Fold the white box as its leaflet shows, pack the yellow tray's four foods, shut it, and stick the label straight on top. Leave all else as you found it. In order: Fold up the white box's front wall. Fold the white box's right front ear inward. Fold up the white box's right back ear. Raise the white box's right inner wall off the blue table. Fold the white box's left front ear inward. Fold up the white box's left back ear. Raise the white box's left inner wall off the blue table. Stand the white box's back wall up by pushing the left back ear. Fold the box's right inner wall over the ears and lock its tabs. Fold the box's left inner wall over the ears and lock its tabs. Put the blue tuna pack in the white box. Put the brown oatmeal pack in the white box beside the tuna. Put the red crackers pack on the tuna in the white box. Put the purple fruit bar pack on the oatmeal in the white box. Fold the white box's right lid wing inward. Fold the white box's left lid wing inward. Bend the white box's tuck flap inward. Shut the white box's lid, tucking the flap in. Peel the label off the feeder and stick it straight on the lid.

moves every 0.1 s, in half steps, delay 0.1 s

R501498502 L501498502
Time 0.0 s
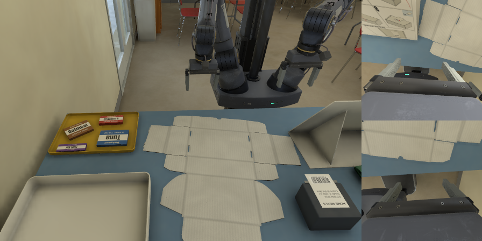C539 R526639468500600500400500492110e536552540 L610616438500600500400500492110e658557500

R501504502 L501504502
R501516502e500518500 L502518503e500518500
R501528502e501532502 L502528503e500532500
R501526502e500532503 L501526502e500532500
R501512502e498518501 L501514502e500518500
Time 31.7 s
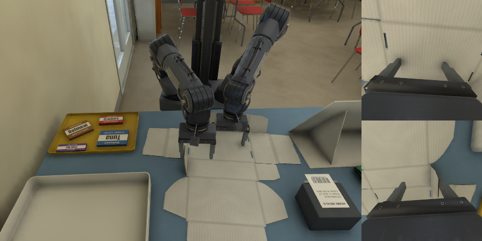C539 R520654382503600501400503507072e490592454 L550668414500600497400500508109e587566469

R533524497
R529530498
R524536499
R517536499
R510534500
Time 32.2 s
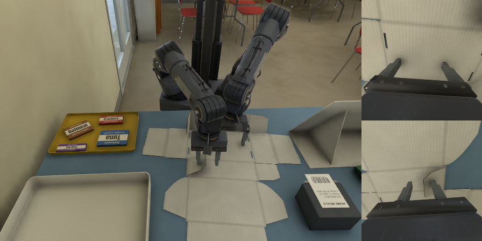C539 R528661381505600500400505507050e494595452 L550668414500600497400500508109e587566469

R506526501
R503518500
R497504502500500500540
R474464505501500504540
R446418512502500509540
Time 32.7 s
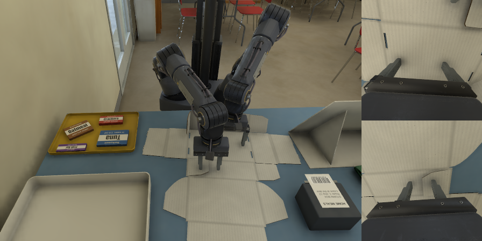C539 R529665381504600500400504506051e494595452 L550668414500600497400500508109e587566469

R425392518499500506540
R414406526500500503527
R399438540e424442546
R390468554
R393498568
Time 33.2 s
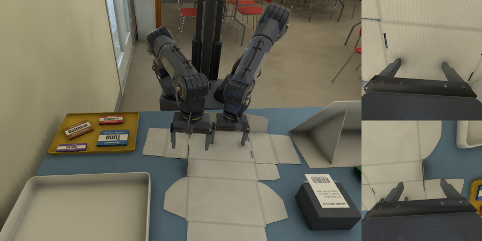C539 R506644389500600500400500507100e477579464 L550668414500600497400500508109e587566469

R402518579500500497500
R414538589501500494500
R430548592501500494500
R452544578502500496500
R470532556502500496500
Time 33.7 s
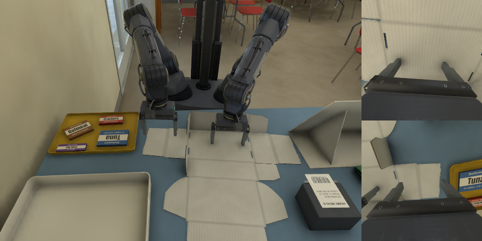C539 R484651409503600499400503506100e462569481 L550668414500600497400500508109e587566469

R483520531
R495510509
hold
hold
hold
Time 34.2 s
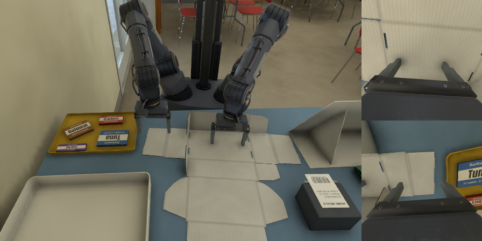C539 R479656417505600500400505507100e459567487 L550668414500600497400500508109e587566469

R500512500
R503524500
R503538500
R503546500
R501540502
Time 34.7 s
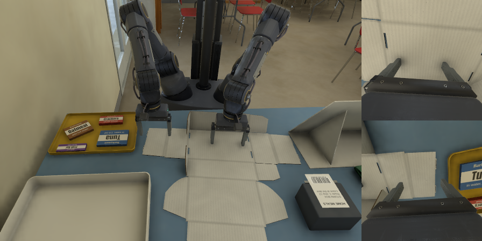C539 R480662417505600500400505506100e459569484 L550668414500600497400500508109e587566469

R501530502
R503520500
R504514499
R509506498
R513502500
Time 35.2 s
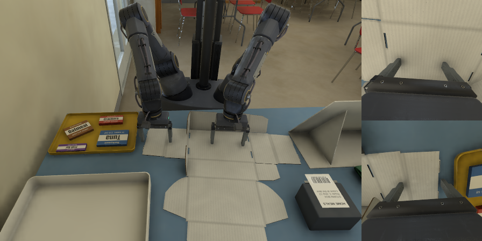C539 R480668417505600500400505507100e459570481 L550668414500600497400500508109e587566469

R514502499
R514502499
R509498498
R510490500499500496500
R514468499498500491500
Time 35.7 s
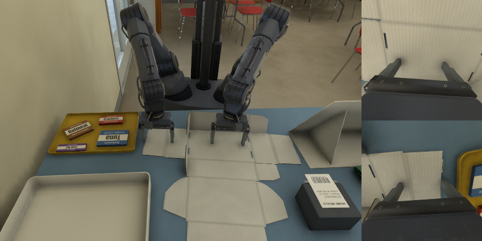C539 R482668417504600500400504507101e460570481 L550668414500600497400500508109e587566469

R520446500499500488500
R533436497499500488500
R546438497501498494460
R558452496500498503460
R560472496501500507460
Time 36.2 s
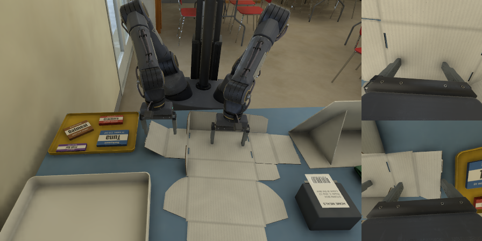C539 R486655416508600500401508507101e460567485 L550668414500600497400500508109e587566469

R553490497501498507460
R543510497501498504460
R517526499501498502460
R493540501500498497460
R476548501501500494470
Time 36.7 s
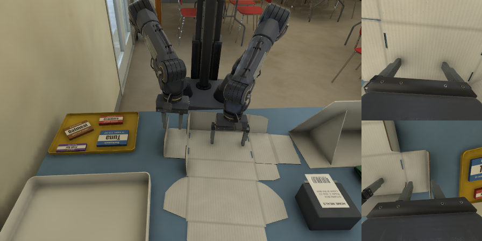C539 R496649416498600499400498507032e467566484 L550668414500600496400500508109e587566469

R467554503502500496476
R477528500
R490518500
R502520499
hold
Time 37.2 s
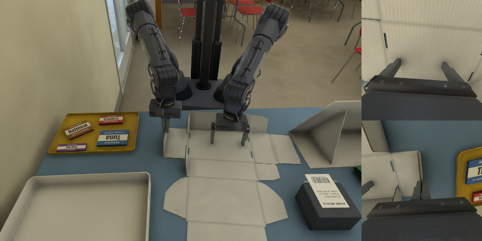C539 R490654416498600500400498507002e465567483 L550668414500600497400500508109e587566469

hold
hold
R507490499
R514460499
R529434498
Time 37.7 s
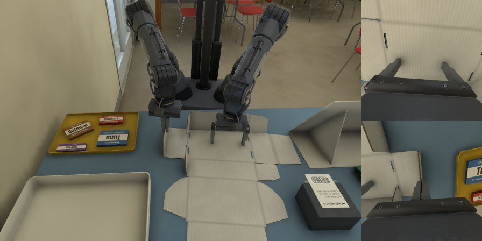C539 R490652416498600500400498507002e465567484 L550668414500600497400500508109e587566469

R543426497
R565430495
R581442493
R594462493
R591484493498500491514
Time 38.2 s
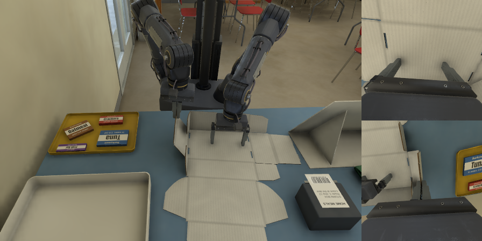C539 R502635415496600501400496507002e470565485 L550668414500600497400500508109e587566469

R562502495
hold
R504508499
R500494500498500497540 L500528500
R496474501499498498540 L504508476503498500500
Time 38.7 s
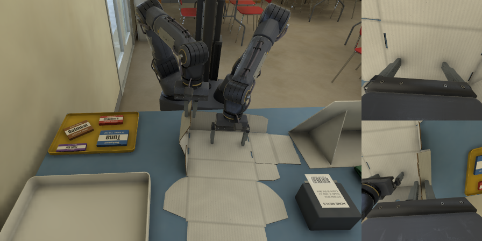C539 R512634414499600500400499507023e475566482 L550668414500600497400500508109e587566469

R493456501500498500540 L514486449504496499491
R498452501500500500540 L540472434501498502500
R514460505500500500540 L564466435
R544482501500500500527 L580476440498500504500
R566512497 L584490442501500504500
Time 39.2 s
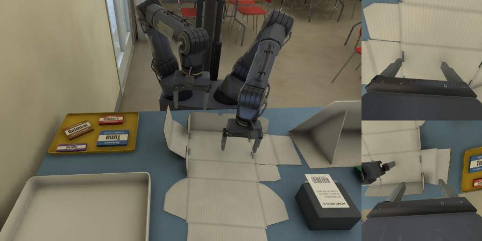C539 R515624414500600500400500507101e477565482 L563662398498600500400498507100e591570464

R569538497 L587500443501500504500
R559554498 L580508446499500506500
R546566497 L554520466
R534570499e512518473 L527532482
R526560500 L505526494
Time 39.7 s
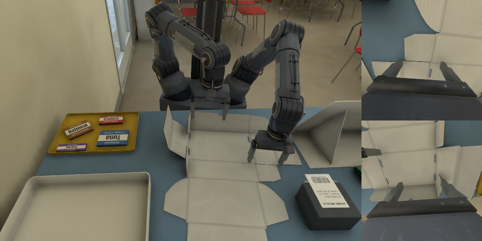C539 R530639413499600500400499507100e484569475 L580666386495600500400495507100e598577457

R516542501 L496514501
R507522502 L485504504
R502508503 L475502504
L461502505
R494504502 L451502505
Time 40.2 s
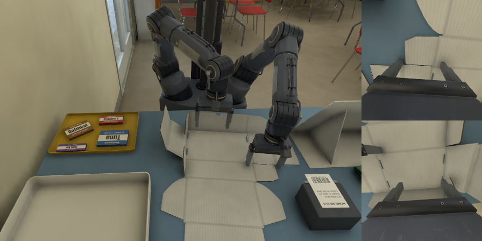C539 R533645413500600500400500507100e485571473 L577668386496600500400496507101e596577456

R474530502 L454502505
R455556504 L468500504
R458554505 L487494503
R470538503 L504484502
R482522503 L511460504499500498500
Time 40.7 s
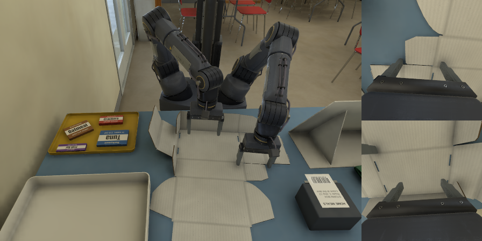C539 R525655413500600500400500507100e482571473 L570667386496600500400496507100e592577455

R492510503 L509446511499500496500
L504448512499500493500
L503464508
hold
R501500502
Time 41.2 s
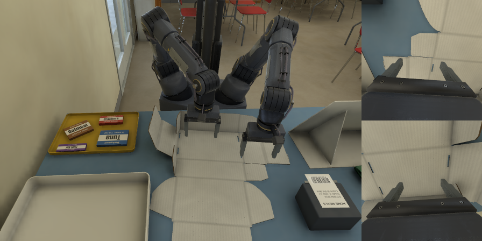C539 R523657413500600500400500507100e480571473 L572656388499600499400499507100e593573460

L500502503
hold
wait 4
R498498504 L498498504
hold
hold
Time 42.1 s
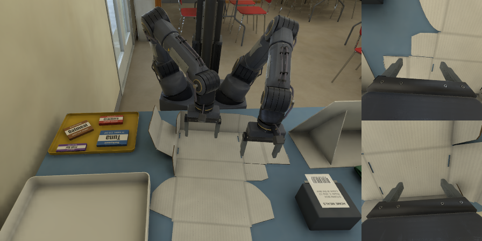C539 R524657414500600500400500507100e480571473 L572656388499600500400499507100e593573460

hold
R496520498 L497484520
R493540498 L495466542
R492540499 L491448567500500497500
R494528499499502498500 L493440586
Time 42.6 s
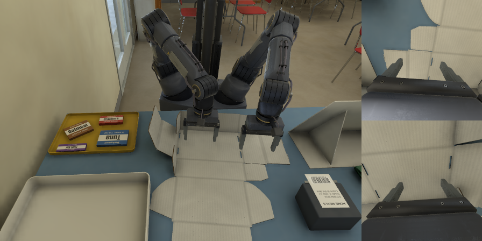C539 R522664413500600500400500507100e481573471 L571650396500600500400500507100e594568468

R497522500 L505444598
R498516501 L520458604
R501512502 L535480601
R501514502 L548496602
R500520500 L553502601
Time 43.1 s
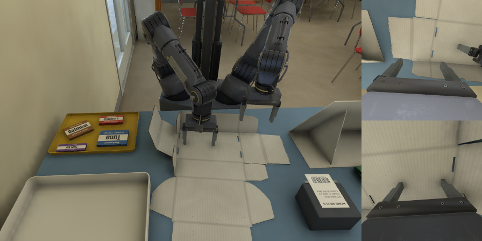C539 R522668413500600500400500508101e481574470 L577642423500600499400500507100e606558493

R498530501 L554506600
R498532501 L554522592
L551540579
L544570550
L533590517
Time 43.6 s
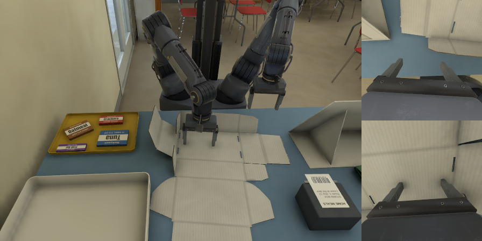C539 R522668413500600499400500508101e481574469 L591651446500600499400500507100e614558512

L523582500
L513560497
L506534498
L502512499
hold
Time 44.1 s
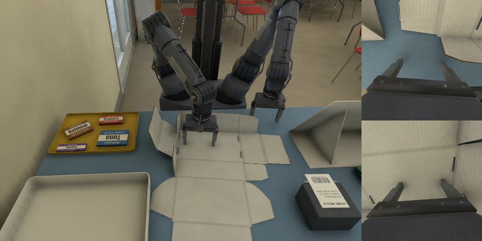C539 R522668413500600499400500508101e481574469 L594665446500600500400500507100e612558504

hold
L499498498
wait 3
L500500497
hold
hold
L499500498
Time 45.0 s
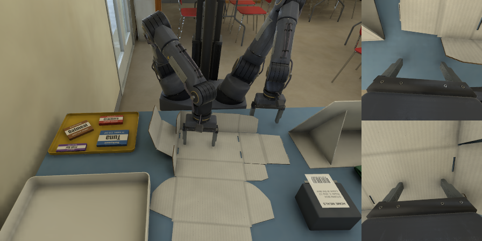C539 R522668413500600499400500508101e481574469 L595665445500600500400500507100e612558504

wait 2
L497502477
L496504452
L496490442
L493474442
L483468445
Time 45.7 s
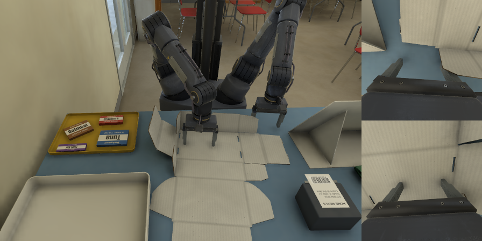C539 R522668413500600500400500508101e481574469 L594664436500600500400500507100e609559495

L467472444
L453480435
L443488430
L436500446
L432510474
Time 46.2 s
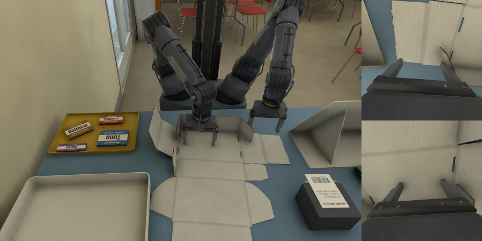C539 R522668413500600500400500508101e481574469 L583658419501600500400501507100e602561482

L434516503
L438518525
L451520538
L463520541
L477516533
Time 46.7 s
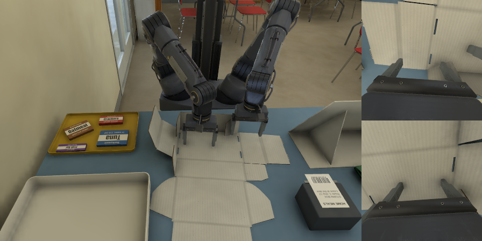C539 R522668413500600500400500508101e481574469 L567663423501600500400501507100e597561481

L491508517
L499500493
L504492466
L512484425
L517480391
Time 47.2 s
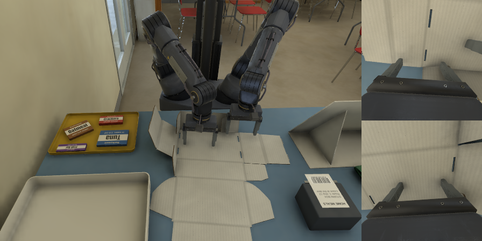C539 R522668413500600499400500508101e481574469 L566663421500600500400500507100e596562477

L516486374500500503500
L511494370501500504500
L505504370499500506500
L500512379499500506500
L498526413498500504500
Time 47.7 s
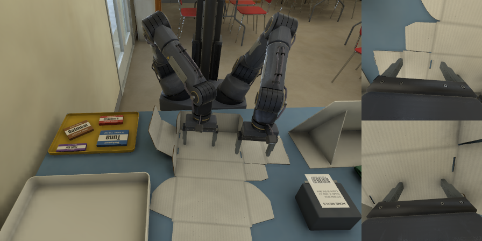C539 R522668413500600500400500508101e481574469 L569661387497600501400497507100e591578455

L498538451
L494530479498500501500
L494516495
L490506500
L486502501
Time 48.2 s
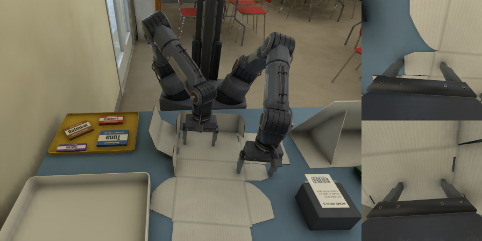C539 R522668413500600500400500508101e481574469 L568668377495600501400495507100e589584449

L484498502
L488492501500500503500
L487470503502500509500
L480450503500500513500
L468440504500502510500
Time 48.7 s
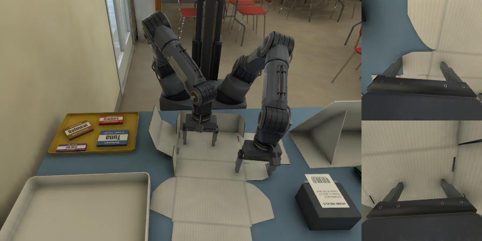C539 R522668413500600500400500508101e481574469 L567664377493600501400493506101e589582450

L455442504
L444462506500500500500
L435482505500500497478
L432502507502502499500
L429518507501502502460
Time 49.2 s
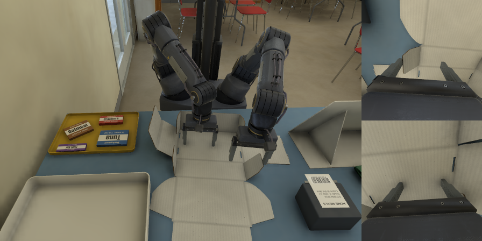C539 R522668413500600499400500508101e481574469 L558652378496600500400496506102e584581451

L436536506502502506460
L445550504503502510460
L457570503504502512460
L474580502
L484566499
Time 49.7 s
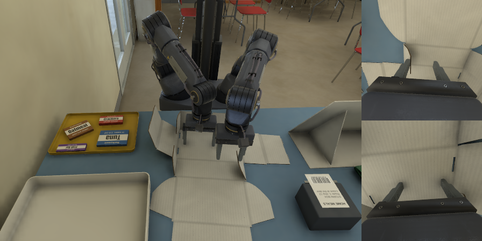C539 R522668413500600499400500508101e481574469 L543654379499600500400499507052e575583450

L478536502
L484530502
L491526502
L496516501
L503506500500500500540
